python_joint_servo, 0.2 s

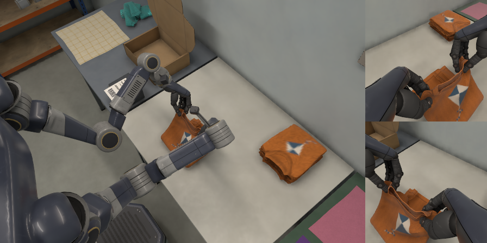R joints -25 48 39 74 4 -102 -13, 552 -67 122, -38 38 -84, 91 33 -26, 0, tips 18 47 121, 22 60 127, 4 55 124, -13 49 122, -28 51 109. L joints -27 49 41 74 3 -102 -12, 553 56 125, -38 -38 -84, -91 33 26, 0, tips 15 -44 122, 21 -58 125, 4 -57 124, -13 -54 122, -28 -56 110. Torso joints 568. Base. Camera 237 -507 1046, 27 48 -83, 80 -60 -8
right.servo_j([-0.432, 0.836, 0.688, 1.290, 0.066, -1.788, -0.222])
right.gripper.move(0.000)
right.move_thumb(0.018, 0.047, 0.121)
right.move_index(0.022, 0.060, 0.127)
right.move_middle(0.004, 0.055, 0.124)
right.move_ring(-0.013, 0.049, 0.122)
right.move_little(-0.028, 0.051, 0.109)
left.servo_j([-0.465, 0.846, 0.709, 1.293, 0.048, -1.776, -0.209])
left.gripper.move(0.000)
left.move_thumb(0.015, -0.044, 0.122)
left.move_index(0.021, -0.058, 0.125)
left.move_middle(0.004, -0.057, 0.124)
left.move_ring(-0.013, -0.054, 0.122)
left.move_little(-0.028, -0.056, 0.110)
torso.move(0.568)
base.move(0.000, 0.000, 0.000)

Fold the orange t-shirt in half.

right.servo_j([-0.382, 0.892, 0.675, 1.135, 0.033, -1.761, -0.202])
right.move_thumb(0.021, 0.081, 0.098)
right.move_index(0.019, 0.029, 0.113)
right.move_middle(0.005, 0.044, 0.119)
left.servo_j([-0.415, 0.900, 0.696, 1.140, 0.016, -1.750, -0.191])
left.move_thumb(0.018, -0.063, 0.113)
left.move_index(0.020, -0.045, 0.120)
left.move_middle(0.005, -0.053, 0.122)
